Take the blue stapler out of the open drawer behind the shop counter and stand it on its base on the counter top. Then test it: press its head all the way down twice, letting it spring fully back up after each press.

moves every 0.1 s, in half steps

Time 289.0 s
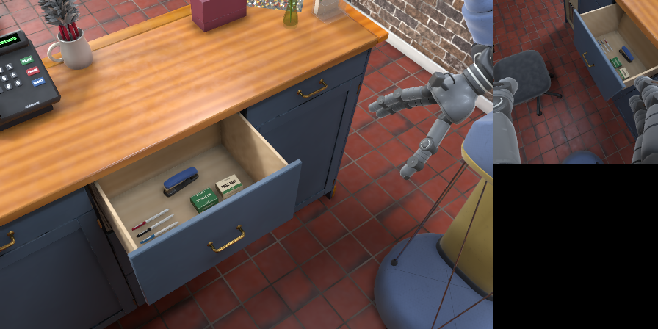C552 R580686410433573487486504599152t500408677i515590678m485590678e598578509

R504498499t500501500i500499500m500499500
R487494508t500509500i500491500m500491500e506500523
R463490520502500500500t500512500i500488500m500488500e512498551
R438484532504498499500t500511499i500489499m500489499e491516570
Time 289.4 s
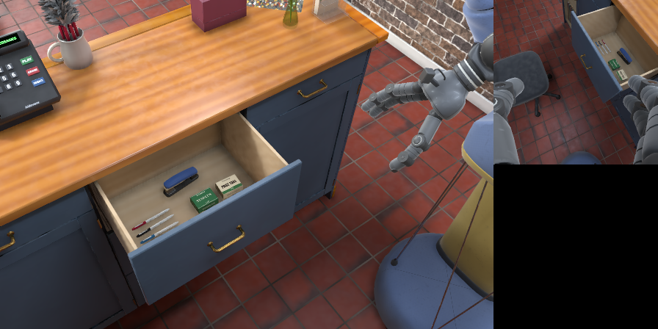C552 R574685413433573488486503599138t500419677i515579679m485579679e600577514

R421480540506496499500t500508499i500490499m500490499e466538578
R409482542506498499500t500507500i500489500m500489500e456548580
R405484543506498501500t500506500i500488500m500488500e459550573
R407486541506496501500t500506500i500488500m500488500e464550568
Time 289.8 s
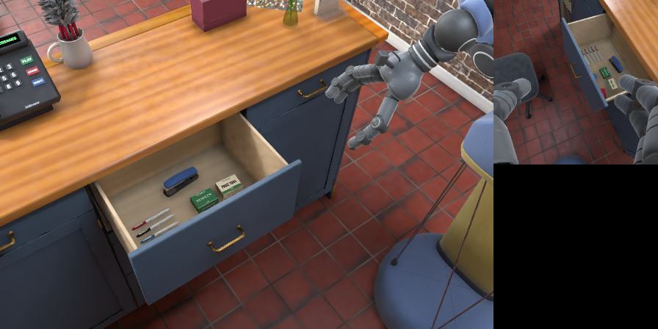C552 R553682423435575490483499599116t500428677i515566678m485566678e593586530

R409486540506496501500t500507500i500488500m500488500e465550562
R409490540509498503500t500508500i500488500m500488500e466548554
R405496541509498503500t500509500i500488500m500488500e467548548
R405502539508496501500t500509500i500488500m500488500e468548543
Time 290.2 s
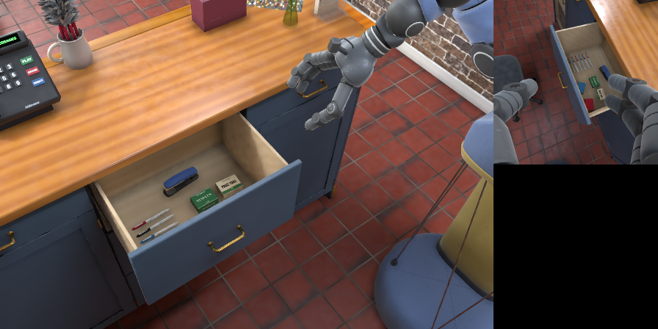C552 R531681433436576492480493598091t500437677i515551678m485551678e586596543

R405506537508496501500t500509500i500490500m500490500e469548537
R404512535508496501500t500509500i500495500m500495500e470546529
R406518533510496500500t500509500i500496500m500496500
R406524531510496502500t500511500i500498500m500498500
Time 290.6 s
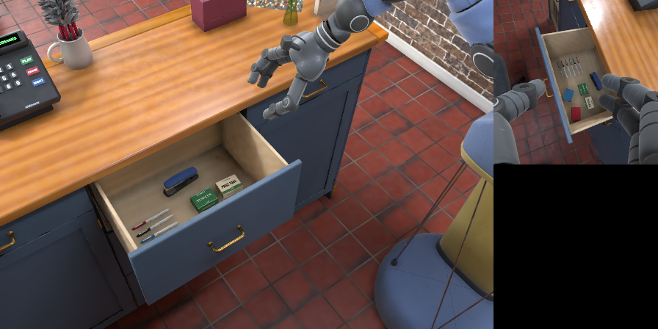C552 R509685441437578496477487596073t500448677i515544678m485544678e580605549

R407532528509496503500t500502500i500497500m500497500e458556515
R413544526508496501500t500509499i500491499m500491499e457556509
R414552521510496500500t500502500i500499500m500499500
R422562516510496500500t500509499i500496499m500496499
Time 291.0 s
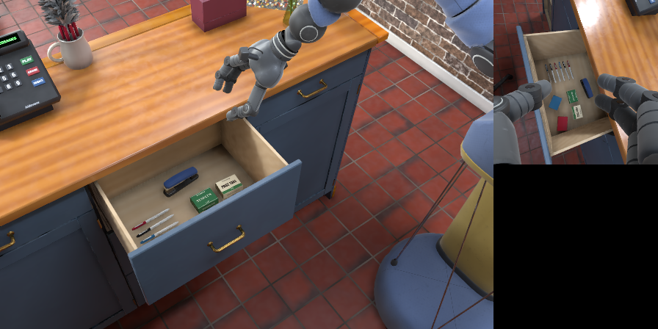C552 R489697447438579499474480594061t500455676i515539678m485539678e572615550

R429570513510496500500t500501500i500504500m500504500
R438578507509496503500
R446586504509496503500e465538481
R454592503508494501500e466536475
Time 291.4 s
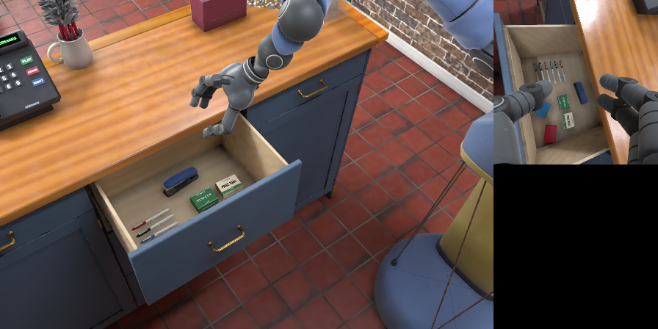C552 R475715450438579503471473592062t500457676i515542678m485542678e564623546

R462594500510494498500
R471600496510494500500t500499500
R477602493508496501500
R483602495508496501500e465544469
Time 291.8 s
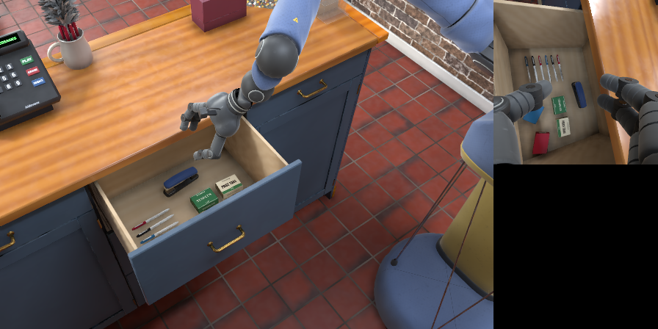C552 R467738450439579507468467589063t500456676i515542678m485542678e556631539

R488602498508494499500e467542467
R492604499508494499500e467546469
R496602501506496501500e467550471
R499602504506496501500e467564481
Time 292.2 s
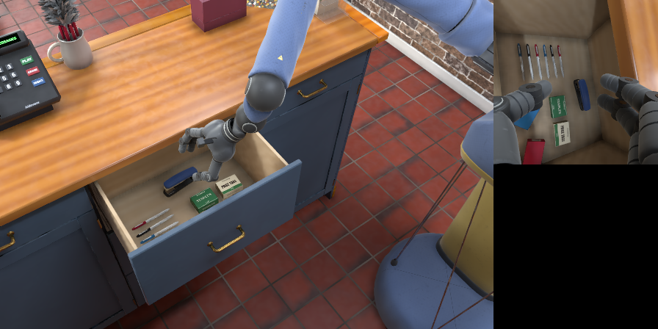C552 R465762450439579511465462585063t500456676i515542678m485542678e549639531

R499600508506496499500e470566486
R500600516506496499500e469580499
R501596522506496499500e471600521
R501592534506496499500e476620544
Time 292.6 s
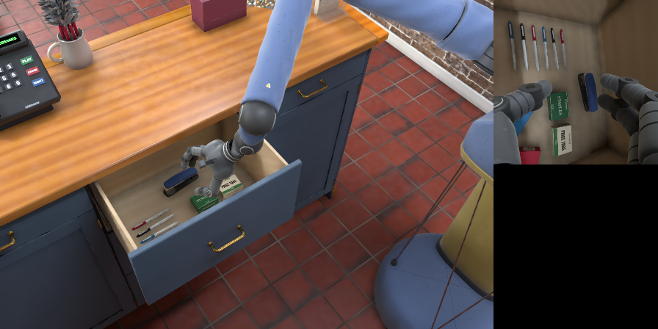C552 R464784455440579513462457582063t500456676i515542678m485542678e543656531

R497588547506496499500e487624561
R493576560504498499500e499616571
R488562569504498501500e513608583
R486542569e520582578
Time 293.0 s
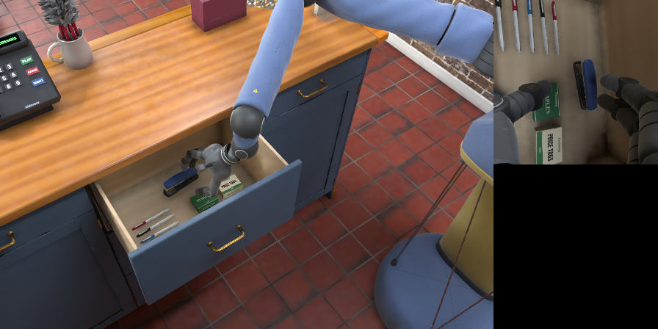C552 R461801469441579516460454580063t500456676i515542678m485542678e542681545

R489524560e519546560
R492508540500498500500
R499500518
hold
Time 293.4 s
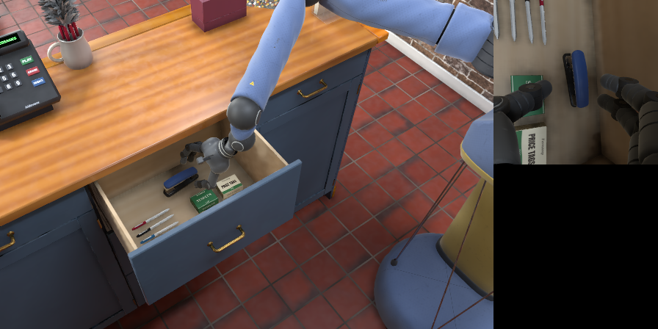C552 R460803476441579515460454579063t500456676i515542678m485542678e545686554

hold
R502496498
hold
hold
R504492497
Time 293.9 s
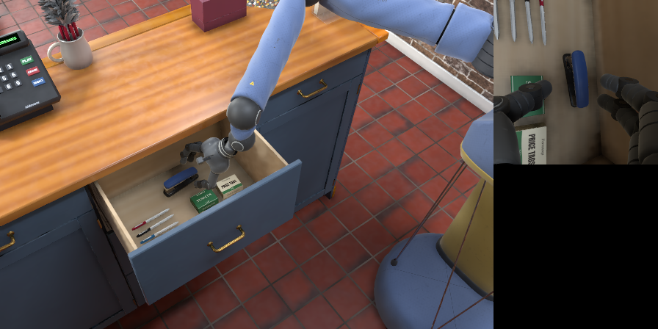C552 R460803476441579515460454579063t500456676i515542678m485542678e545686554

R506492497
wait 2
R502496500
hold
R495506505500502498500
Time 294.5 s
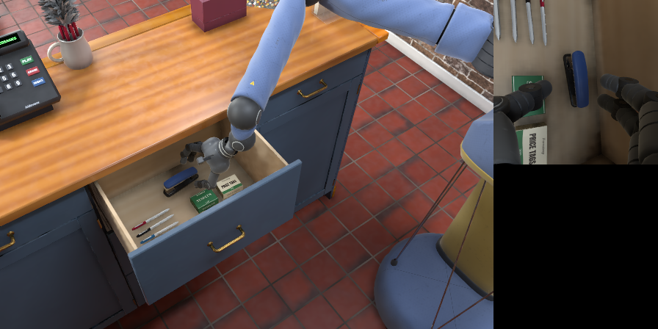C552 R460803476441579515460454579063t500456676i515542678m485542678e545686554

R480526517501504494500
R468544527500504490500
R460554532500506486500
R464552530500506488500
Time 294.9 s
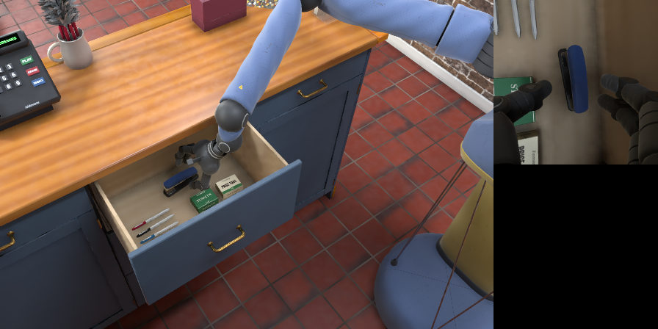C552 R453812481447583518459457581063t500456676i515542678m485542678e544690551

R473548522500504490500
R484538517
R491530509
R497518505500500500500
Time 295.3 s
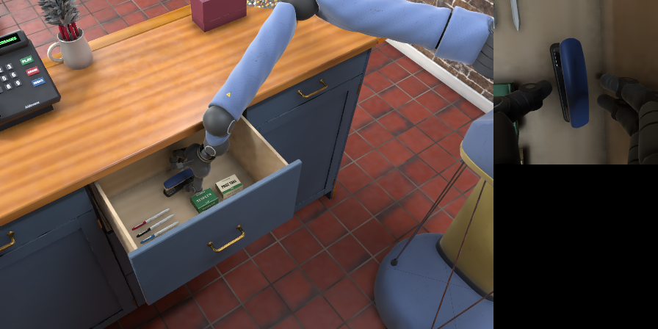C552 R448822485452586519459459581063t500456676i515542678m485542678e542694548

hold
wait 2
R502496500
hold
hold
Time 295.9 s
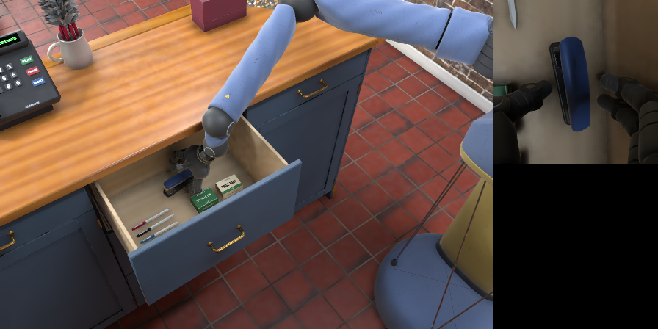C552 R448824485452586519459459581063t500456676i515542678m485542678e542694547

hold
R502496502t500505500i500496500m500496500
hold
Ri500496500m500496500
Rt500505500i500496500m500496500
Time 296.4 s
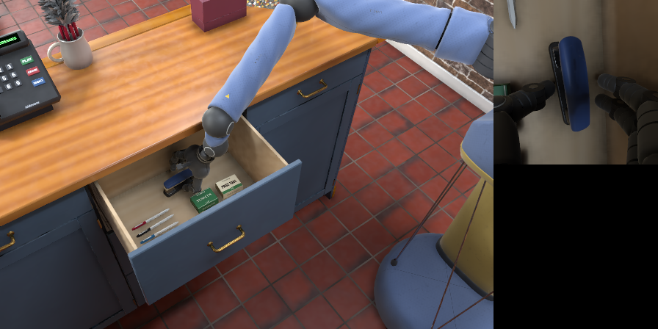C552 R448824486452586519459459581055t500461676i515538678m485538678e542694548

Ri500496500m500496500
Rt500504500i500496500m500496500
Rt500504500i500496500m500496500
Rt500504500i500496500m500496500
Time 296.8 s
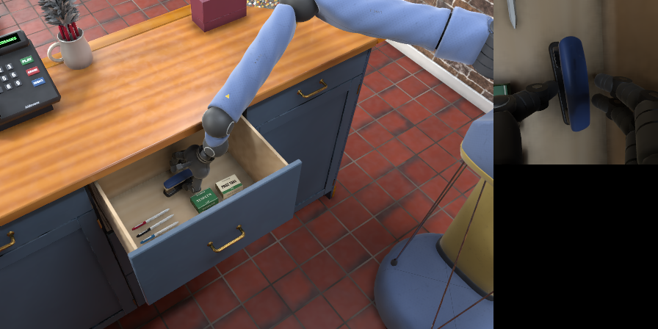C552 R448824486452586519459459581045t500466676i515533678m485533678e542694548

Rt500504500i500496500m500496500
Rt500504500i500496500m500496500
Rt500504500i500496500m500496500
Rt500504500i500496500m500501500
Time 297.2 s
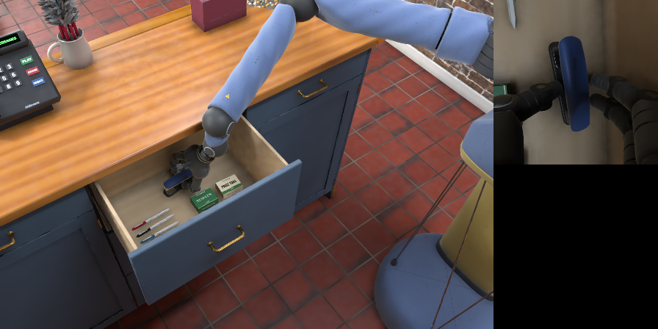C552 R448824486452586519459459581036t500471676i515529678m485530678e542694548

Rt500504500i500496500
Rt500504500i500496500
Rt500504500i500496500
Rt500504500i500501500
Rt500499500i500501500
Rt500505498i500495499m500495499
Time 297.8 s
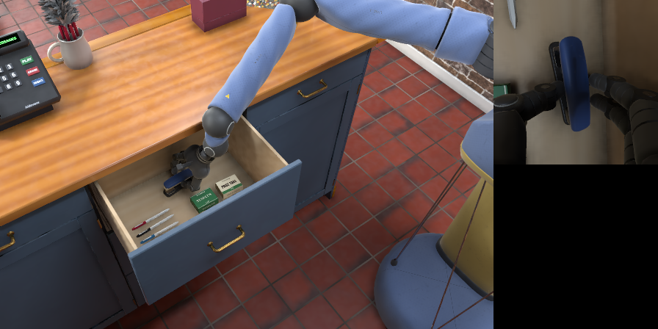C552 R448824486452586519459459581031t500476677i515527678m485532678e542694548

Rt500512496i500489497m500490498
Rt500517494i500486496m500487497
R506492497
R509482495i500486496m500487497
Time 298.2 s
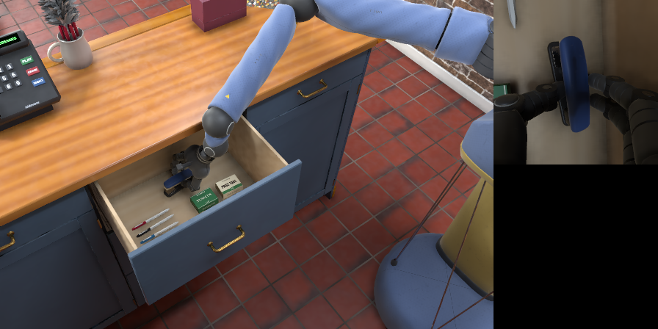C552 R448824485452586519459459581026t500479676i515524678m485529677e542694548

R511472492
R515466490e499484496
R517462489e500486498
R518458487e500488500
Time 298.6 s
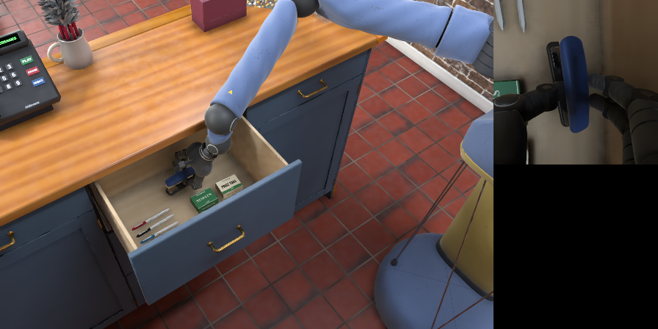C552 R450817483452586518459459581025t500478676i515524678m485529678e543691549

R515468492
hold
hold
R502496500
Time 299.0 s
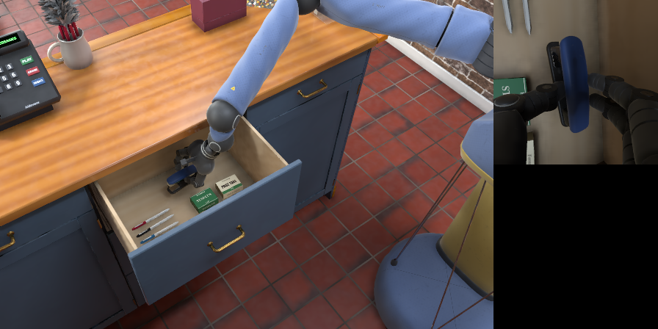C552 R452814482452586519459459581025t500478676i515524678m485529678e543689549

hold
R513484490
R527468476
R538450458
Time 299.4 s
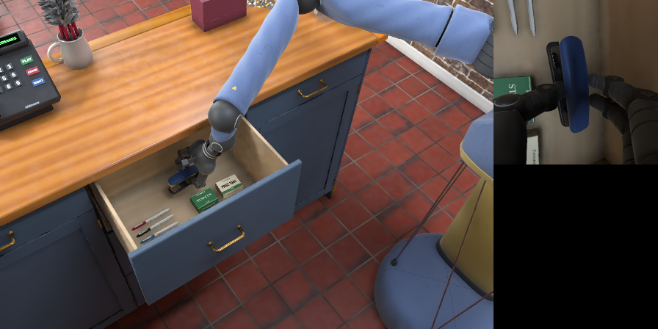C552 R454811480452586518459459581025t500478676i515524678m485529678e543688549

R546436444
R545424440
R544416443502502502500
R538410448e493458467
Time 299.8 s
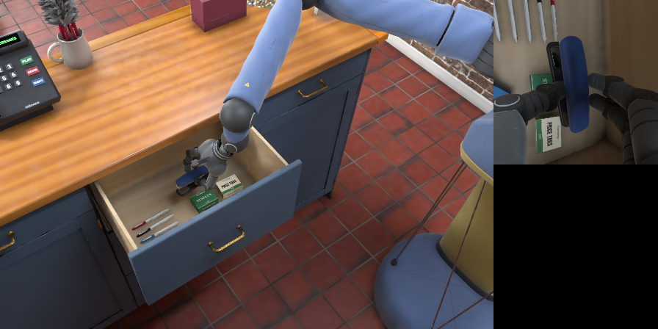C552 R464796468451585519459459581025t500478676i515524678m485529678e542682545

R531404455504500501500
R525396466
R518392473
R510390484504502501500e504454485
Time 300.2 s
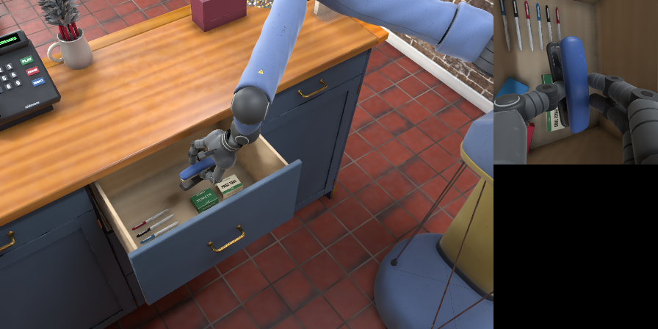C552 R469775460450584520459457581025t500478676i515524678m485529678e542672541

R503392495e510432484
R495394505504500501500e517420489
R486392516505500503500e522422501
R479396532e526432512
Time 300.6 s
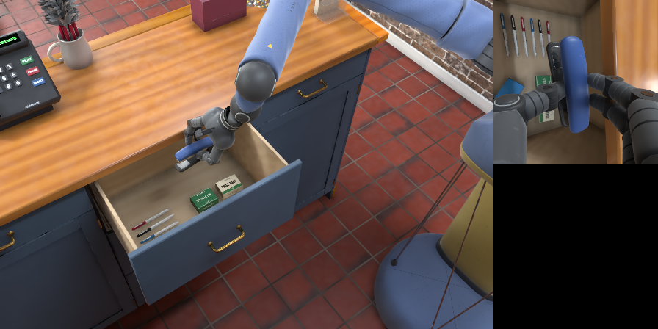C552 R467752461449583522460454579025t500478676i515524678m485529678e546655540

R469406545502502502500e526448522
R460418557502500502500e526454524
R454432566505500503500e527460528
R449448575e521484533
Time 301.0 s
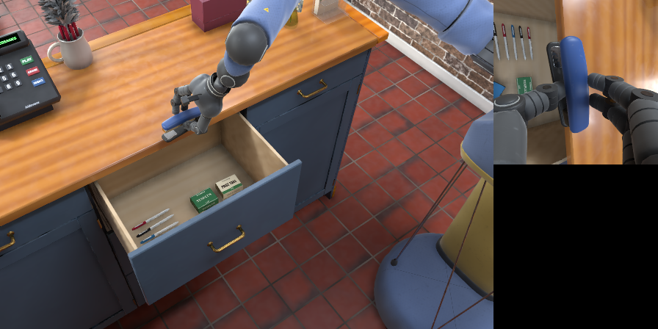C552 R458735474448582524461452579025t500478676i515524678m485529678e552644546

R443468580e514508540
R444488582503500504500e508522539
R449506577e504532536
R457520565e497546533
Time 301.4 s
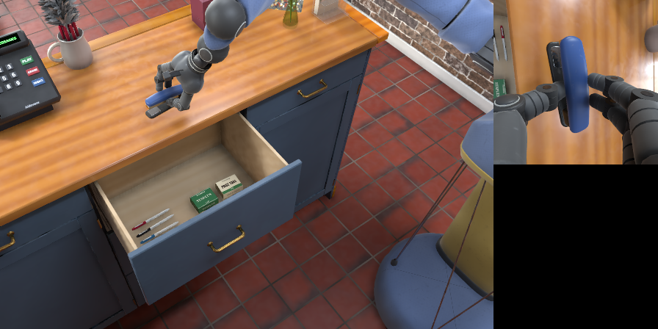C552 R446732491447581525461451578025t500478676i515524678m485529678e555647554

R467530552
R477538536
R489538520
R499534508
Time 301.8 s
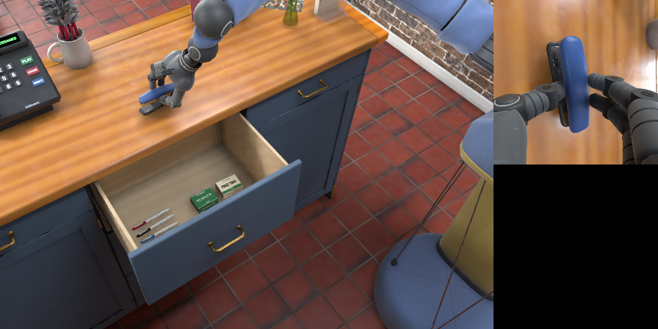C552 R439741500447581525462451578025t500478676i515524678m485529678e555654559

R502524502
R504514499
hold
hold
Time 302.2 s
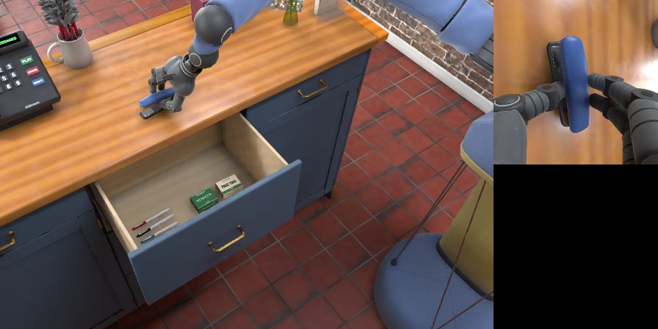C552 R439745501446580525462450578025t500479676i515524678m485529678e554656559

R504502499t500511496i500489496m500490497
Rt500504499i500496499m500496499
Rt500499500i500501500m500501500
Rt500498500i500502500m500502500
Rt500497500i500503500m500503500
Rt500496500i500503500m500503500
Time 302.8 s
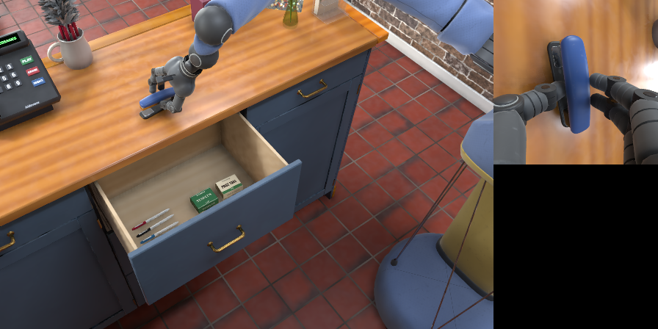C552 R439745501446581525462451578031t500476676i515528678m485532678e554656559

Rt500484500i500511500m500510500
Rt500483501i500513500m500511500
Ri500510500m500507500
Rm500501500
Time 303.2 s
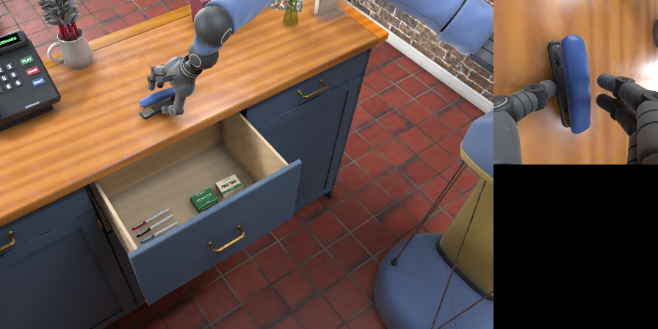C552 R439745501446581525462451578058t500460677i515539678m485541678e554656559

R504494499m500499500
R504480499t500498500
R504464499
R504448499494500499500
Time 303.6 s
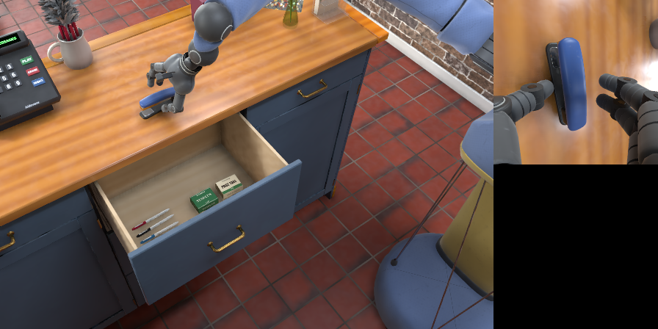C552 R439742501446581525462451578060t500458677i515540678m485541678e555655560

R502438500487500496500
R486444502479500493500e511496517
R470460505472498492500
R458476504470498492500
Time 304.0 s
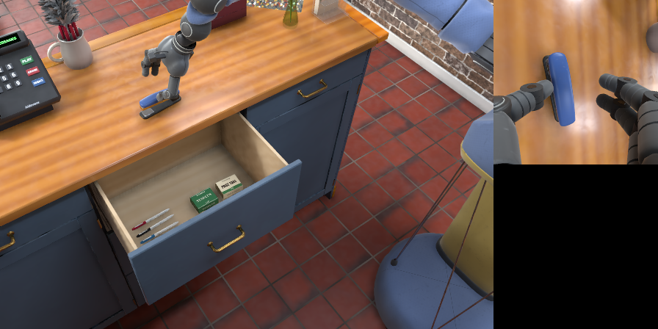C552 R436731501450586512459465584061t500458677i515541678m485541678e558654564

R452488505470498492500
R456494505475498494500
R464496504481498497500
R482496501
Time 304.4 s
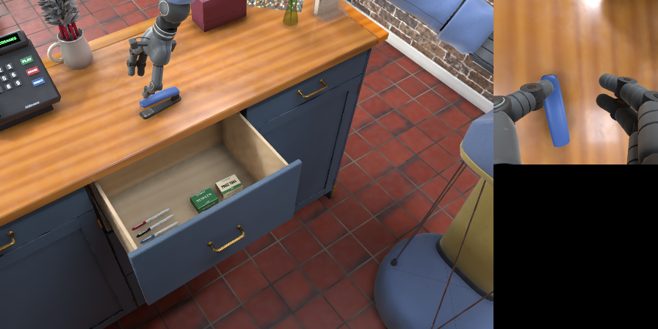C552 R426731502455589495457483589061t500458677i515541678m485541678e556657564

hold
hold
hold
hold
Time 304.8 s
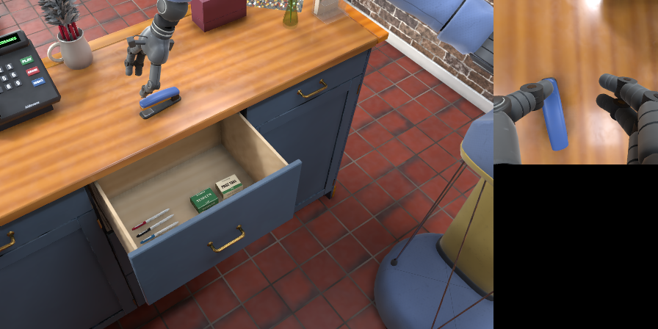C552 R425730502454589494457484589061t500458677i515541678m485541678e557657564

R502498500498500500500
R502502502
R505514503
R505524503
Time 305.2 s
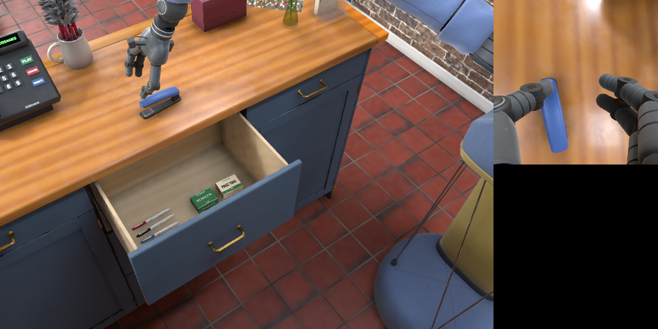C552 R425732502454589493457485589061t500458677i515541678m485541678e557658565

R502528502
R502528500
R504530501
R505534503
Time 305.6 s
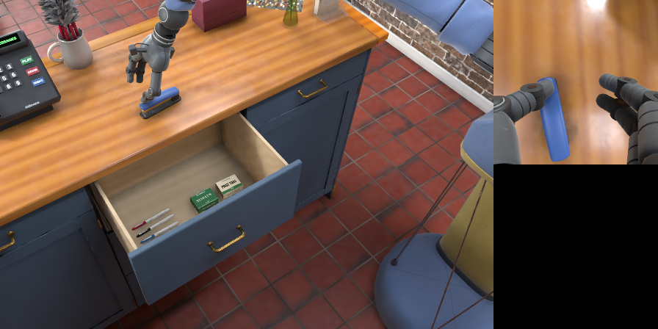C552 R425738502454589492457485589060t500459676i515541678m485541678e556661566

R505534503
R505534503t500499501
R503538508t500497502
R502540510
